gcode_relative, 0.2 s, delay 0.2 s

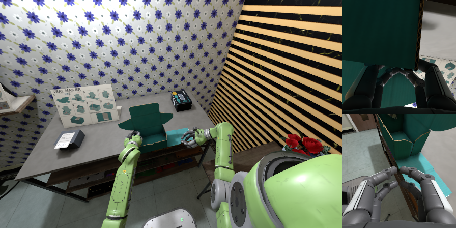R 473 -218 881, 33 72 -61, 92 -39 4, 4, tips 19 -11 146, 18 9 145, -18 10 145, -18 -10 145. L 594 85 893, 84 -2 -54, -5 99 -11, 4, tips 18 15 146, 18 -5 143, -18 -4 146, -18 6 146. Base. Camera 106 -23 1521, 69 -20 -70, -28 -96 0

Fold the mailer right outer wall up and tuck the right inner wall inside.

T1 G91 G1 X1.2 Y-1.3 Z-31.8 A4.6 B-1.3 C-5.0 S7.8
T2 G91 G1 X0.0 Y0.0 Z0.0 A0.0 B0.0 C0.0 S0.0
